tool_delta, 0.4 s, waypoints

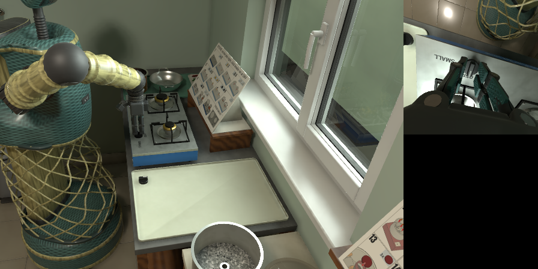R -234 879 1292, 1 100 0, -22 0 98, 26. Base. Camera 1006, 3 57 82, 100 -5 0

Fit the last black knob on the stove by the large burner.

R500450466500501496522 B500500500
